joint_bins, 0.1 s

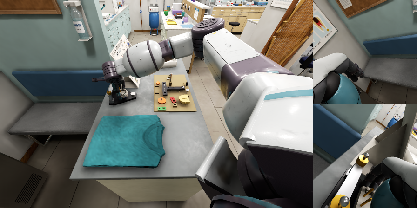R joints 116 53 -113 102 50 -76 102, 772 -351 48, -1 -1 -100, 74 -68 0, 84, tips 22 6 153, 34 110 155, 9 111 154. L joints 106 39 -45 106 61 -110 49, 721 175 467, 1 0 -100, -100 0 -1, 119, tips 22 14 152, 30 -130 154, 6 -130 154. Torso joints 487. Base. Head -47 45. Camera 167 -59 573, 48 -51 -71, -73 -68 0

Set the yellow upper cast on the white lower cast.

130 129 129 129 130 126 126 181 128 128 128 128 128 128 128 128 128 128 128 128 128 128 128 128 255 128 128 128 128 128 128 128 128 128 128 128 128 128 128 128
